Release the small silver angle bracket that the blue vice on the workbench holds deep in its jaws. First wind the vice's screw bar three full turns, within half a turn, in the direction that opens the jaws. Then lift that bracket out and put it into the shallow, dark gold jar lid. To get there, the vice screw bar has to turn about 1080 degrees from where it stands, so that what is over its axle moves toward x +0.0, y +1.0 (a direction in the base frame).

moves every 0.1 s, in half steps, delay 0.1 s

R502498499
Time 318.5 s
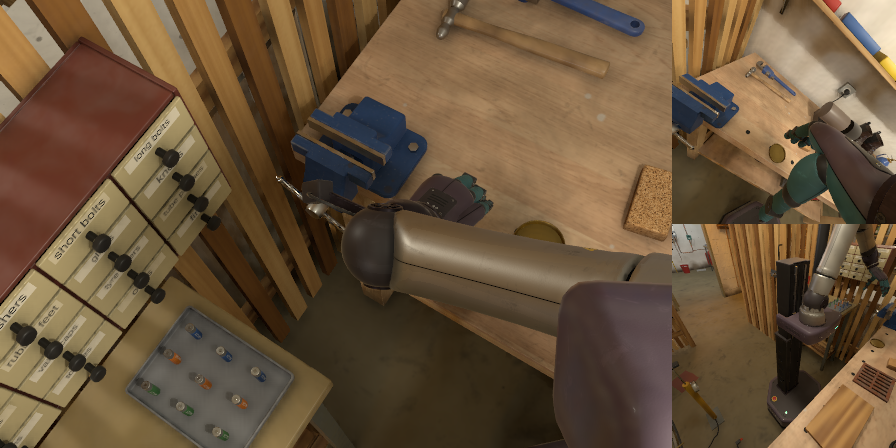C564 R503705345500600500555500583096t515488623i521606624m504606625r487607622l472604602e558612282

Rt507504501i500503499m500501500
Rt537527501i501509496m500509499r500504499
Rt558557487i503525486m500522495r499513495l497504497
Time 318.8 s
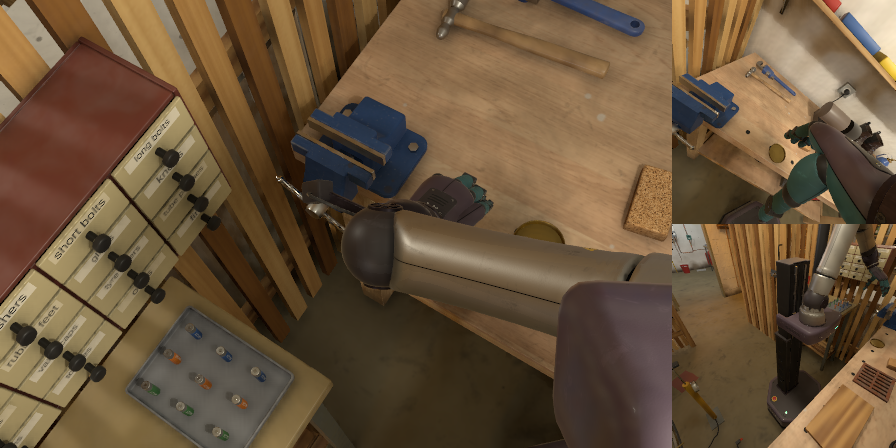C564 R503705345500600500555500583096t516489623i521606624m504606625r487607622l472604602e558612282

Rt550582467i505530479m500539482r497528485l494509493
Rt510587453i505528478m500535479r496531480l490516486
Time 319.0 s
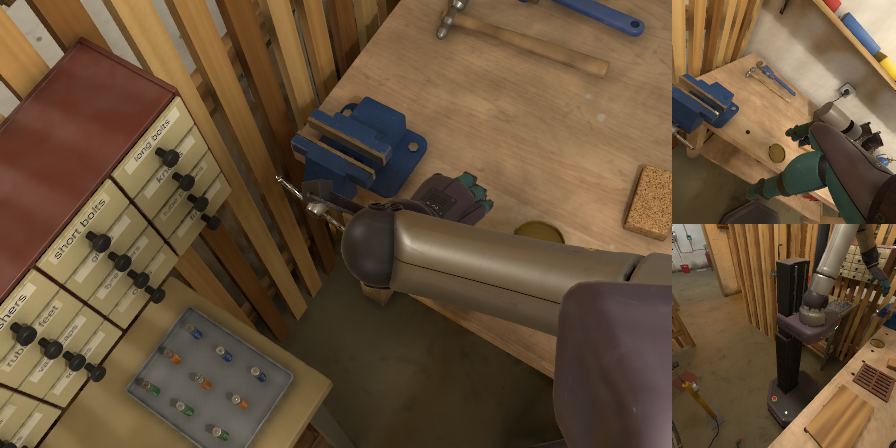C564 R503705345500600500555500583089t552512624i522615620m504617624r487612620l471605602e558612282

Rt485561464i503516485r496521484l491516485
Rt480532480i501505495l494508492
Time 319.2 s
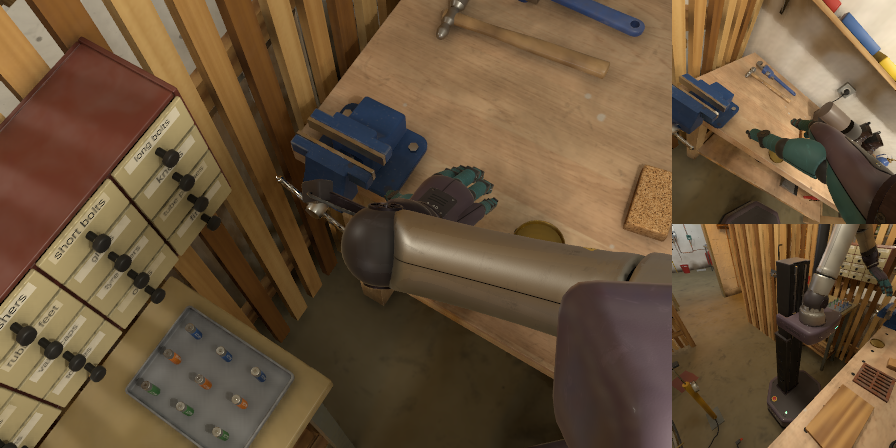C564 R503705345500600500555500583054t579570595i526635606m504644610r485634608l467611598e558612282

Rt491510493i498497503m501500500r499502498
Rt496494505i493473521m500479515r500489509l499499500
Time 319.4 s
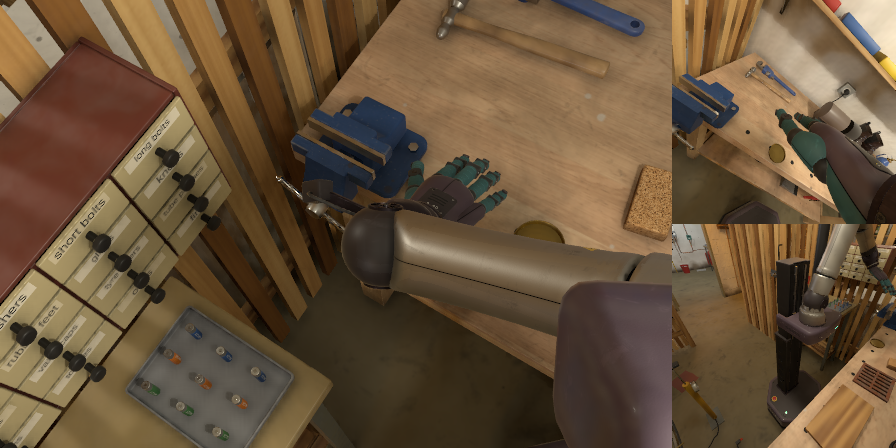C564 R503705345500600500555500583033t563599577i527642599m504651604r483642601l462619590e558612282

Rt492478512i491441528m500425517r503447521l502477512
Rt482464511i493421519m501399482r506409497l510438506
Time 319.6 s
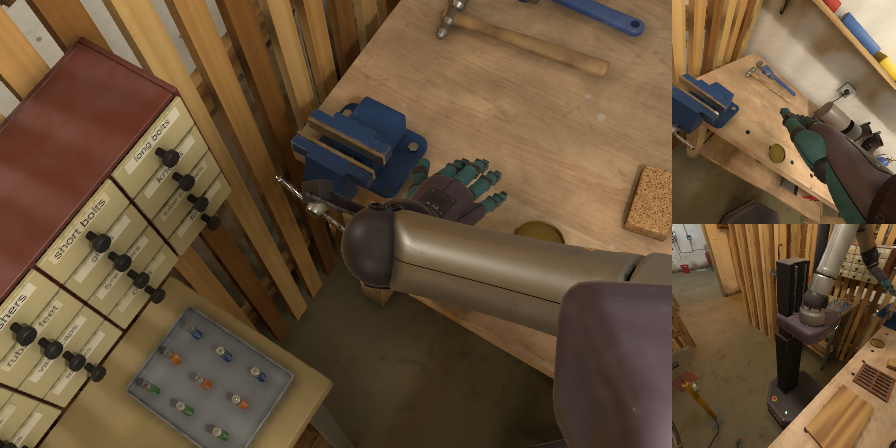C564 R503705345500600500555500583025t559600577i524634607m504646608r483640603l461617592e558612282

Rt470456500i497438506m502421455r507415458l515425476
Rt472464495m502467455r504453450l512449456
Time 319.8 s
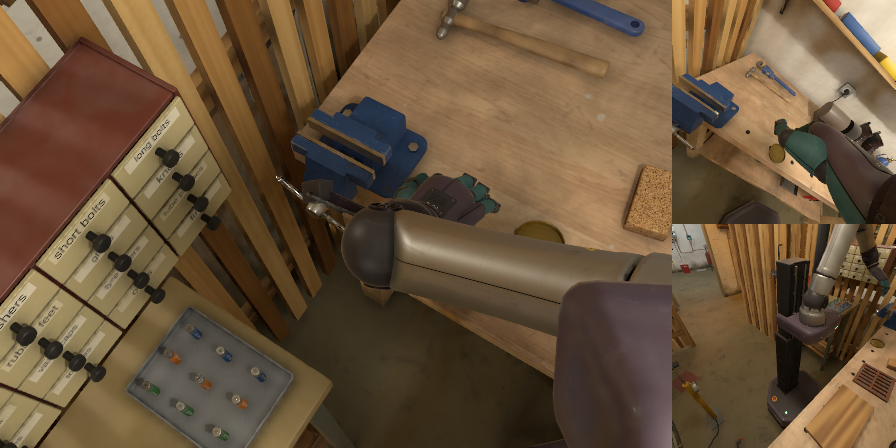C564 R503705345500600500555500583000t550582588i517586629m504577620r486587620l465590605e558612282

Rt482478494l508483466
Rt492491497i500498499
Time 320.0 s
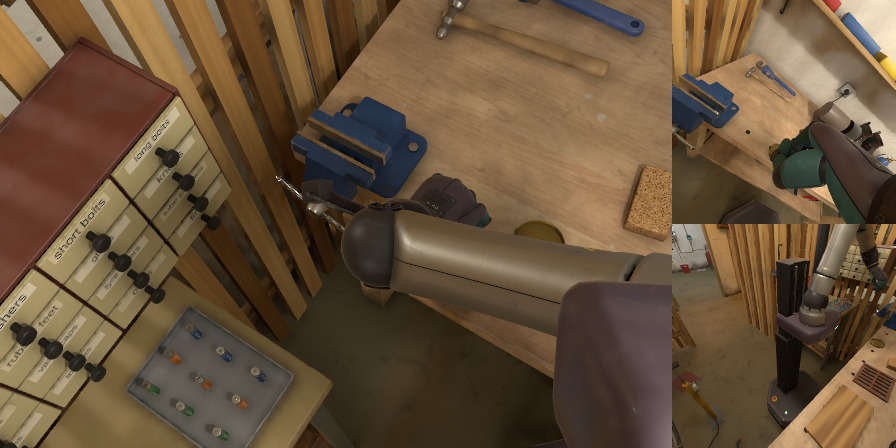C564 R503705345500600500555500583000t531555585i517556627m506544580r490541578l475539576e558612282

Rt496497497i500497499r500500495l501500495
R491510502500490492500t497498498i500495498
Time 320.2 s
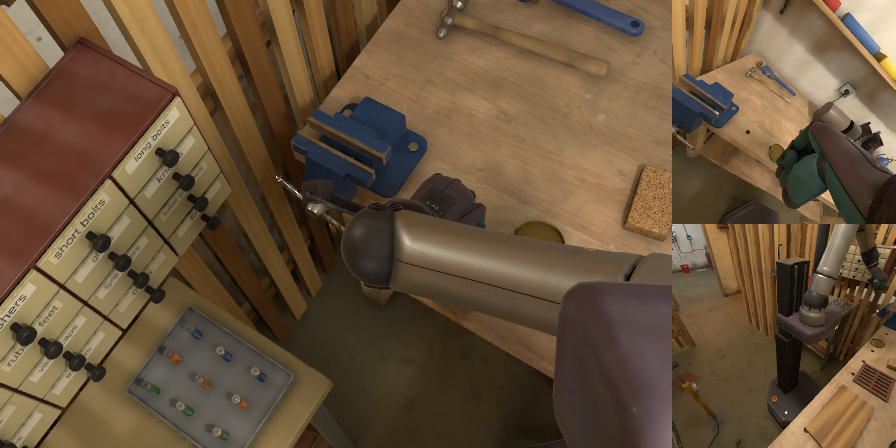C564 R503705345500600500555500583000t524546582i517553626m506544575r490540570l478538564e558612282

R473528508499474479500
R457544514497458464500i501496499
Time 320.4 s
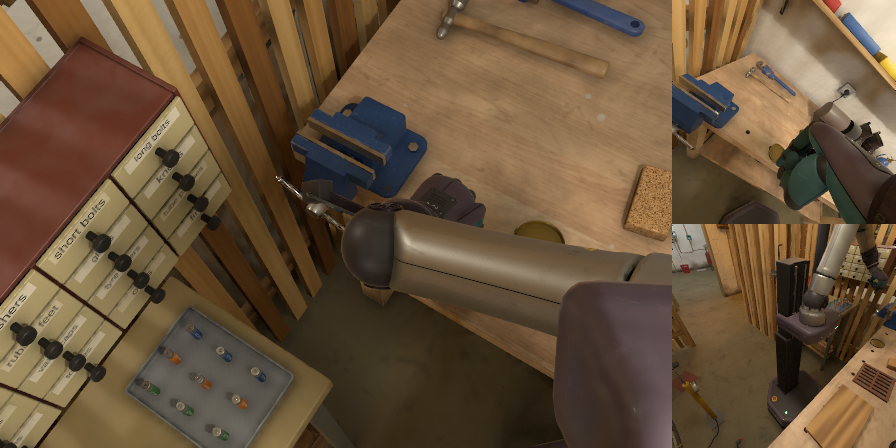C564 R503705346501600500554500584000t522545581i517551625m506544575r490540567l478538561e558612282

R450550516496450458500i501496499
R453548515497446454500
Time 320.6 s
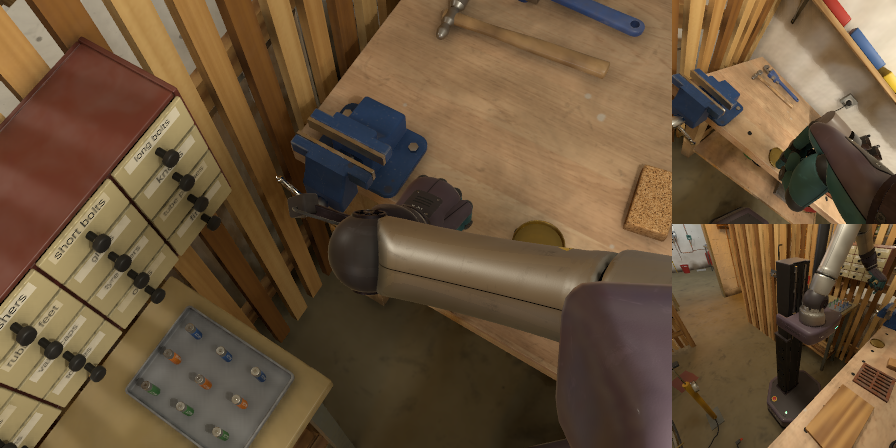C564 R499709347510599500545496589000t521545580i517548624m506544575r490540567l478539560e553615285

R455546513497446454500i499500500
R456546511497446454500i499502501
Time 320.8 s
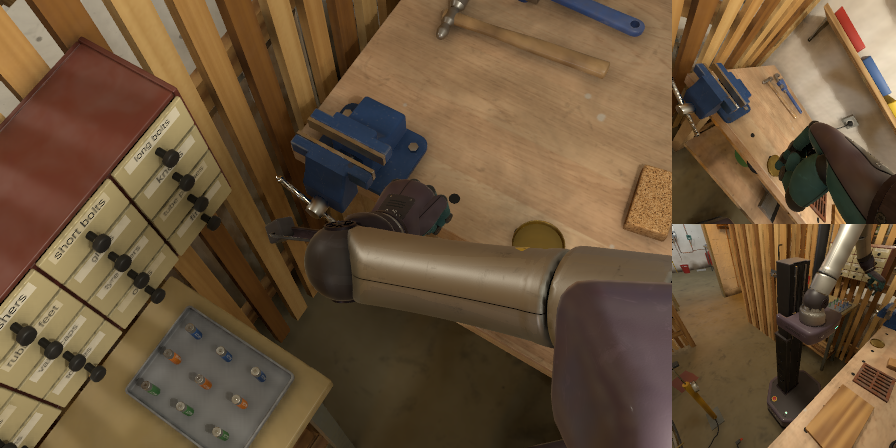C564 R496713348524597501529492595000t521544580i518546624m506544575r490540567l478539560e547618289

R458546512497446456500
R458544512497446456500
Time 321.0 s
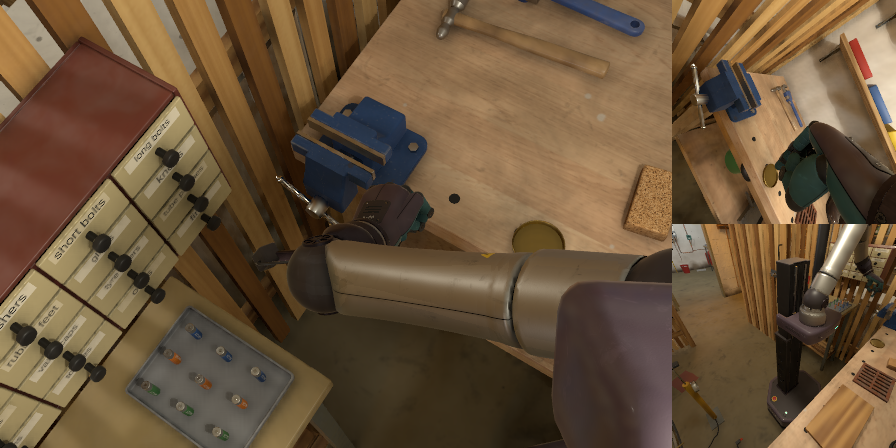C564 R492717350537593505512490599000t521544580i517547624m506544575r490540567l478539560e542622291

R460542510497446456500
R460542510497444456500
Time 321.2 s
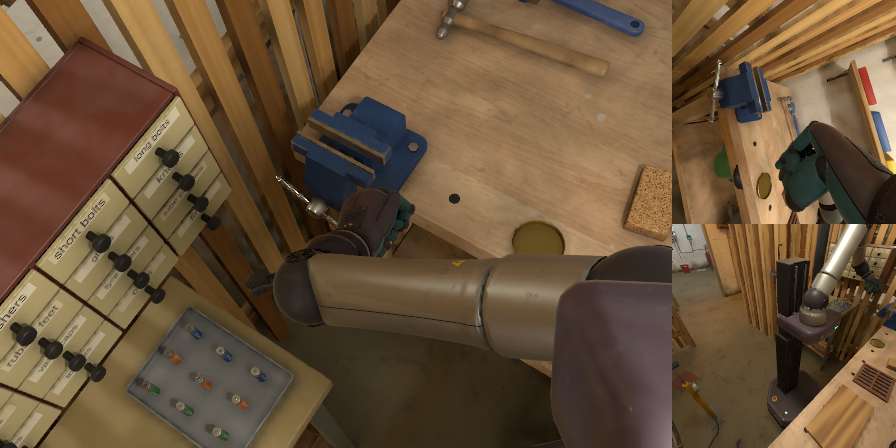C564 R489721351547587510495491599000t521544580i517548624m506544575r490540567l478539560e537626293

R462544511497444454500
R462542513497444454500
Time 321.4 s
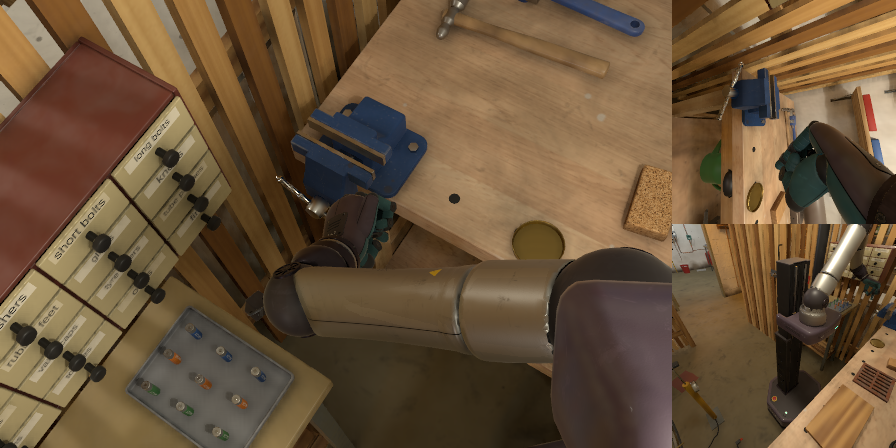C564 R486724352557580518478494597000t521544580i517548624m506544575r490540567l478539560e533629294

R462542511497446454500
R462542513497446456500
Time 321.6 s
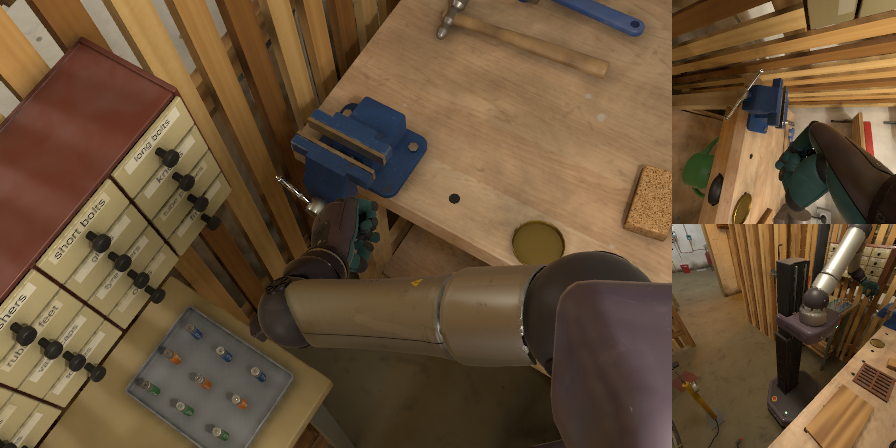C564 R482727354564572527462499592000t521544580i517548624m506544575r490540567l478539560e529633295

R462544513497446456500
R463544515497446456500
